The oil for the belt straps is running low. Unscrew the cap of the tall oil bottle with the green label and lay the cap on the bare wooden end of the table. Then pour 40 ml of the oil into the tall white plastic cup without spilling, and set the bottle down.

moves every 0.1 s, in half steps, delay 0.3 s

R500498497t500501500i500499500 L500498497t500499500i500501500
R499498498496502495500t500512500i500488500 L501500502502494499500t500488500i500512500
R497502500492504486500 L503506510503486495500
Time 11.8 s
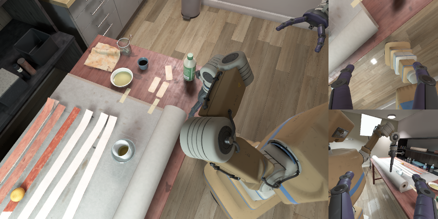C563 R603646389429507430430501572126t500426646i500574647e710644412 L524680339500600500586500551126t500575646i500426647e513606284

R491506502482508474500t500511499i500489499 L506512523504470489500t500489500i500511500
R487510506471512457500t500507499i500490499 L508520539506452482500t500493500i500510500
R482516509461518444500t500506500i500489500 L510526551507436477500t500494500i500504500
R477518510453524435500t500505500i500488500 L513528558506426469500t500495500i500504500
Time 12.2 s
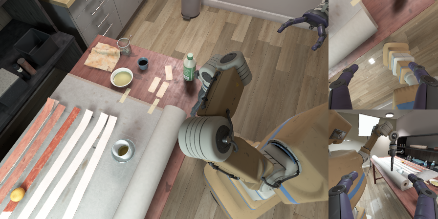C563 R603647390428509431432509573109t500437646i500563647e710644412 L525681341502600501582497557110t500564646i500437647e512607284

R477520510448528432500t500506500i500488500 L516528559503420465500t500501500i500501500
R477520510447532430500t500507500i500488500 L515526557500420462500t500495501i500517500
R477520510445536431500t500508500i500490500e482474499 L514524553496420460500t500499500i500503500
R477520510445540434500t500508500i500495500e480472498 L511522550493422457500t500493500i500509500
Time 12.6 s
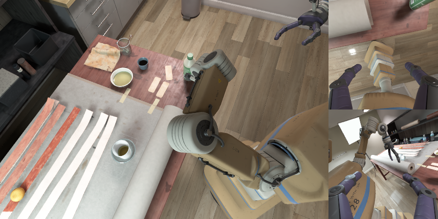C563 R598651392424520437456555571089t500444646i500550647e709642412 L527687353518598510545483588096t500556646i500443647e506614289

R477520510446542438500t500508500i500496500 L510518548489424455500t500500499i500494499
R476520512445544441500t500508500i500498500 L509516544485426453500
R477520513444548442500t500500501i500493499 L508516545481426451500e474554503
R477522513445552444500t500513498i500476495 L507516543479426451500i500497500
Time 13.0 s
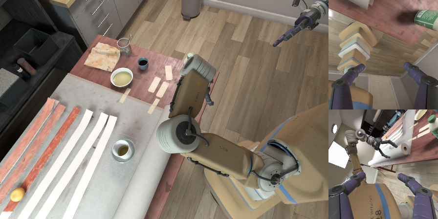C563 R593656395422534447508589545070t500454646i500540647e706637412 L530692365538590522484483597084t500553647i500452647e498626292

R479520512445554447500t500506499i500492499 L505514542476428447500
R477520510444558450500t500518497i500484497 L501512540475430446500
R476520512445560454500t500496501i500514503e463478499 L498512540472432446500
R476520512447562456500i500514502 L497512538469434445500
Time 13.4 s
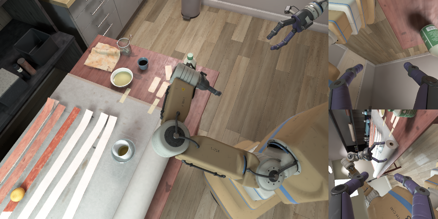C563 R588662399423547458553585498047t500463646i500526645e701634412 L532696375553578534435511576091t500554646i500446646e492637293

R479520512446564458500i500515502 L494512538468436444500
R479520512449566462500 L492514537467436442500
R479522512449568464500 L490514536465438441500
R477522510448572467500 L489514534467440439500
